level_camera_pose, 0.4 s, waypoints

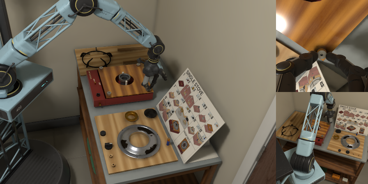R 161 1142 1378, 0 100 0, 62 -1 78, 17, tips 0 -21 175, 30 113 166, 0 19 177, -30 114 165. Base. Camera 1247, 5 65 75, 100 -8 0
R540786595500600500562499578017t500500500i500500500m500500500r500500500 B500500500

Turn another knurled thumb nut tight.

R540786595501600500599499516009t500503499m500497499r500501500
